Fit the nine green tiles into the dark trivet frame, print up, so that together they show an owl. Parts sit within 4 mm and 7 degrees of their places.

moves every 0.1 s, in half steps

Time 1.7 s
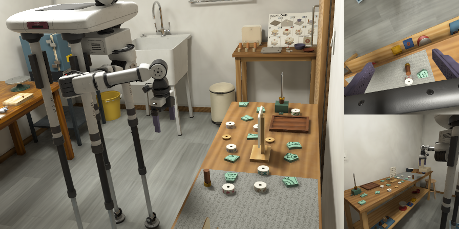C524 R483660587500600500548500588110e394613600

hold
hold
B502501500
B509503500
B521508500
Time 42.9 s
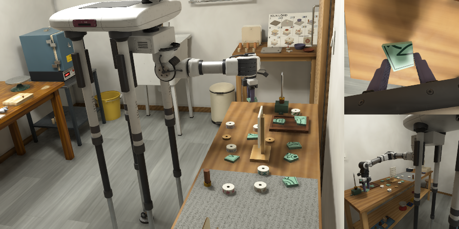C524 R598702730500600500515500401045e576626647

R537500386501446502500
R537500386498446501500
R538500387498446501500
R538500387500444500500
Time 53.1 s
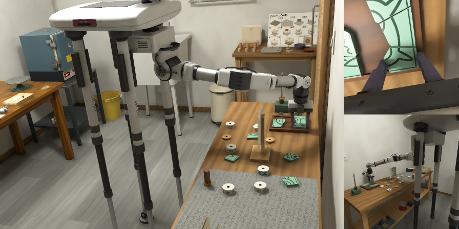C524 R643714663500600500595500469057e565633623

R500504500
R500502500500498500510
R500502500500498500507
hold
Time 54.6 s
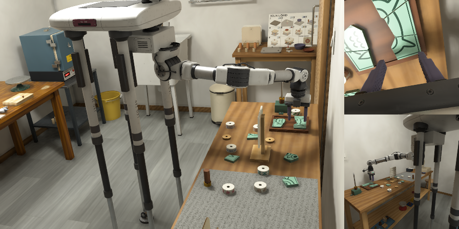C524 R637704662500600500588500452061e562628618

R398474483500580500500
R382490481500588500500e427476422
R380496480500590500500e424482429
R380500480500590500500
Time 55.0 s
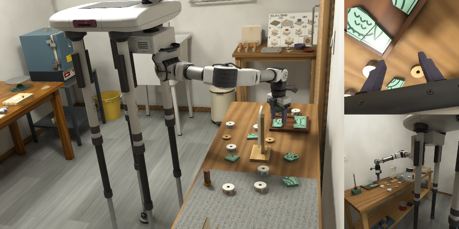C524 R612702658501600500540499408061e547622603

R381500482500588500500
R388500482501582502500
R400504484501574502500
R428518488500552500500
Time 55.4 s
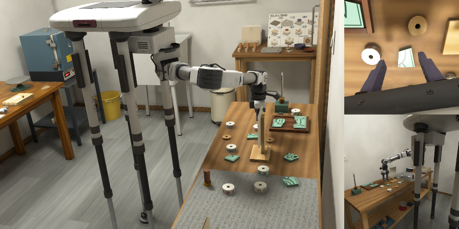C524 R589703654500600500484500401061e531618592

R455530494500530500500
R480528498501514502500
R495522499
hold
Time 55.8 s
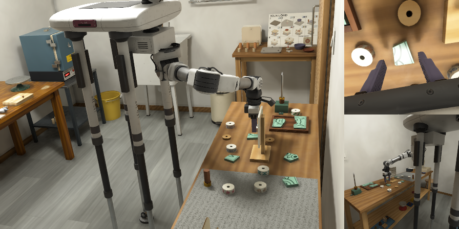C524 R585708654500600500475500403061e528620590

R500504500
hold
hold
R500518500
R500536500500500500495
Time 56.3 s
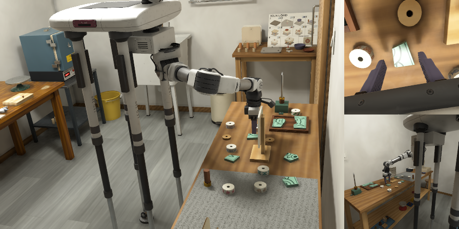C524 R585711654500600500475500403061e528621590

R501542502
R499538503
R498526501
R500516500
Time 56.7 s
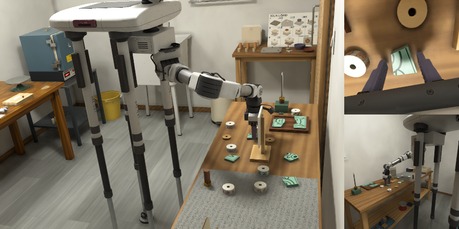C524 R585718654500600500475500403056e529626591

R502508499
R500502500500500500460
R498500501500500500460
R498500501500500500460
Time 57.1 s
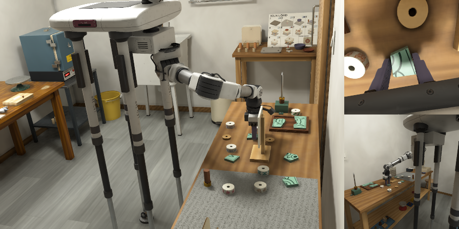C524 R585718654500600500475500403040e530626591

R498500501500500500490
R498500501500500500490
R499500498500500500490
hold
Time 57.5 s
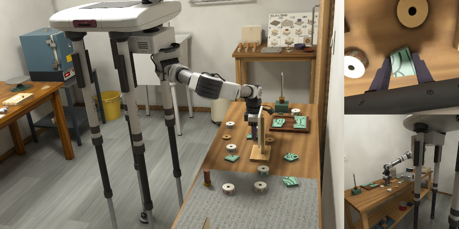C524 R585718654500600500475500403040e530626591

hold
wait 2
R500486500
R501468502
R505446504500504500500
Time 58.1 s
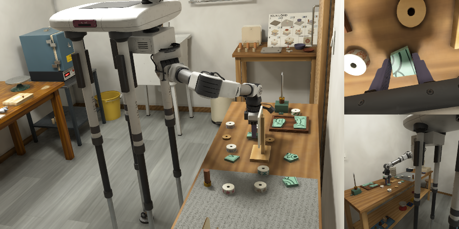C524 R585715654500600500475500403040e529624591

R513430514500506500500
R542438536500508500500
R570458556500512500500
R594480558500514500500
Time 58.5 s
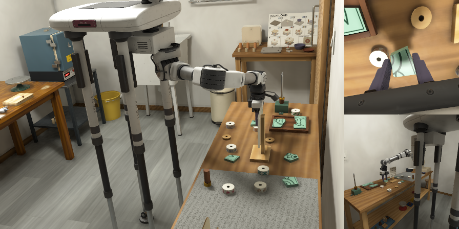C524 R593703661500600500468500405040e537619595

R608494550500514500500
R616500532500514500500
R617502515499514498500
R607508498499512498500
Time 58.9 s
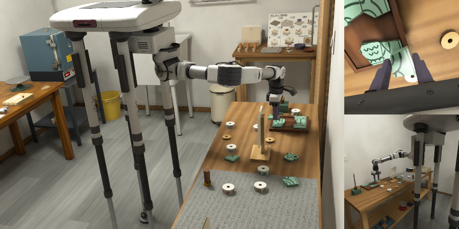C524 R618702668499600500459500409040e554622609

R588516488499510498500
R555530487
R523538491501504497500
R506532494
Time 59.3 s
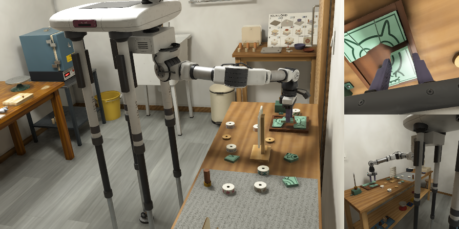C524 R631707667500600500454500411040e560627615

R501520497500500500500
R499510498
hold
hold
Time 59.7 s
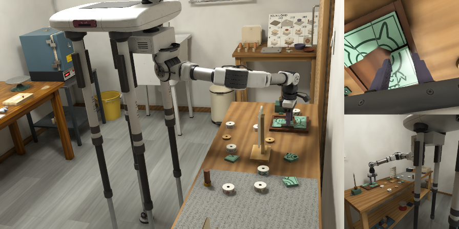C524 R631710666500600500454500411040e560629615

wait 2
R502502499
R502506499
R500506500
R500506500
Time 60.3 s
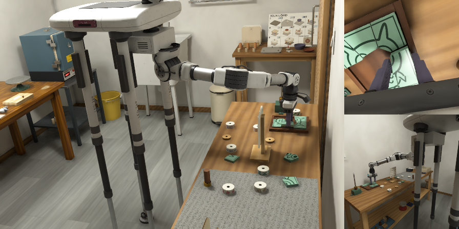C524 R631711666500600500454500411040e560629615

R500508500
R500510500
R500510500
R500510500
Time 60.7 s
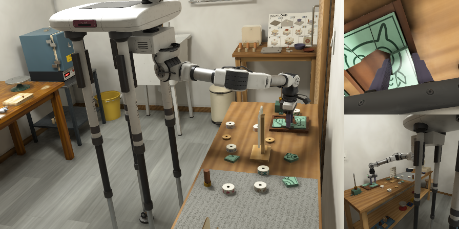C524 R631713666500600500454500411040e560630616

R500510500
R500508500
R500506500
R499504498500500500510
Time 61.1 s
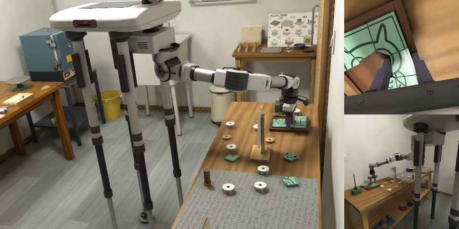C524 R631715666500600500454500411040e560631616

R499500498500500500507
hold
R500500500
hold
